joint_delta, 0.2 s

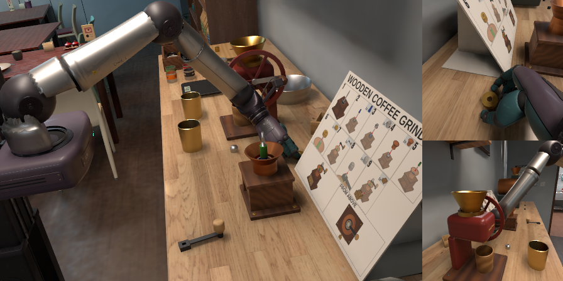R joints -20 74 10 66 105 -60 1, 698 116 925, 58 -4 -81, -8 -100 0, 28, tips 15 17 124, 15 76 126, 7 44 74, -10 40 66, -21 39 60. Torso joints 834. Base. Camera 389 -912 1555, 6 88 -47, 98 -13 -12

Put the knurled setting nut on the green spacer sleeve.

R500500500500499501501494t500506500i500494500m500500500r500500500l501500499
